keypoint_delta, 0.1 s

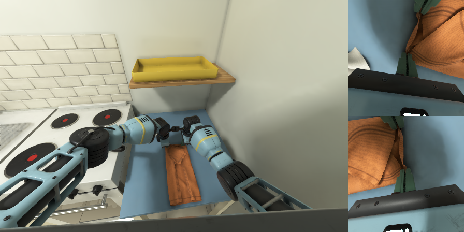R 58 627 464, -17 98 8, -16 -11 98, 2. L -45 628 454, 10 98 15, 14 13 -98, 2. Base. Head -3 40. Camera 1449, 0 64 76, 100 0 0

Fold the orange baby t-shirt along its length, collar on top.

R501502505494497523495495514 L499501504498499519499498510 B500500500
